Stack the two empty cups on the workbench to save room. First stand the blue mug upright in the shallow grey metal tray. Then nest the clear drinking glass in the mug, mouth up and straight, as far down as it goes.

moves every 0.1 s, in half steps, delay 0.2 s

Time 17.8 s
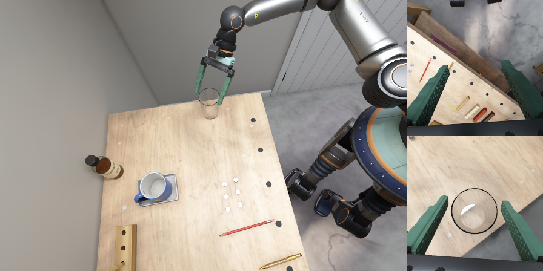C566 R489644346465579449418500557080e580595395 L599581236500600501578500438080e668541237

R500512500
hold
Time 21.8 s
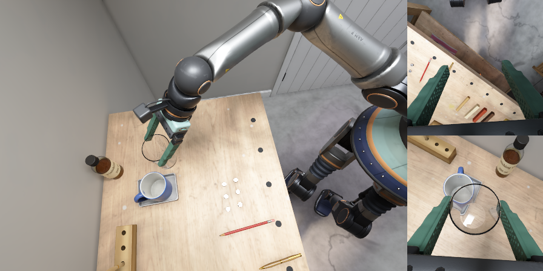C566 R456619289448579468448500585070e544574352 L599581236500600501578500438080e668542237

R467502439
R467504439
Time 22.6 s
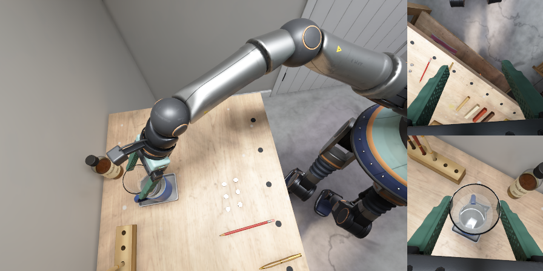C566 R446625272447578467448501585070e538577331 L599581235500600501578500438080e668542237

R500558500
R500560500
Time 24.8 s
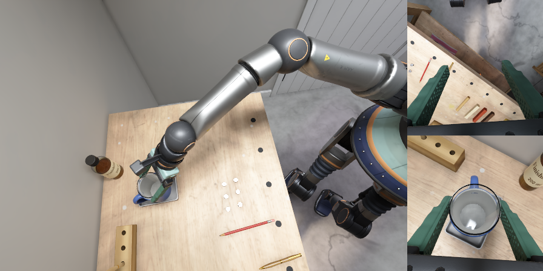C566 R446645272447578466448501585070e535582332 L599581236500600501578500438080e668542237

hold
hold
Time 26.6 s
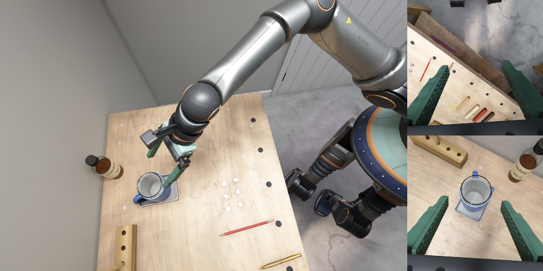C566 R459623279447578467448501585080e544570346 L599581236500600501578500438080e668542237

hold
hold
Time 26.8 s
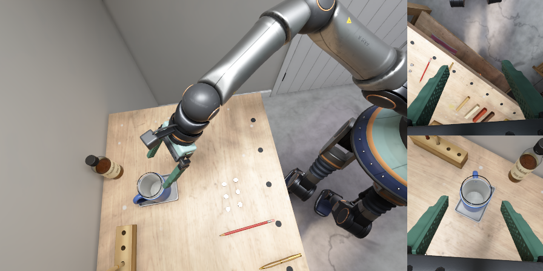C566 R459623279447578467448501585080e544570346 L599581236500600501578500438080e668542237

hold
hold
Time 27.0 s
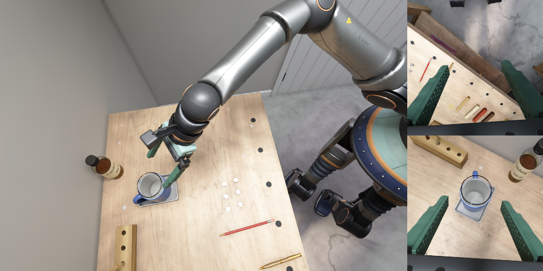C566 R459623279447578467448501585080e544570346 L599581236500600501578500438080e668542237

hold
hold
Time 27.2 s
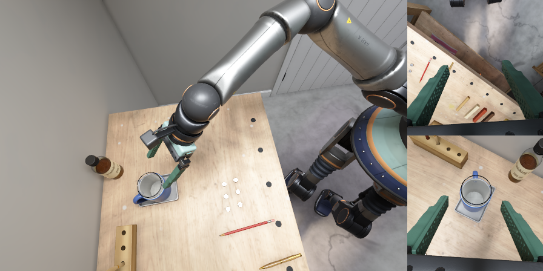C566 R459623279447578467448501585080e544570346 L599581236500600501578500438080e668542237

done
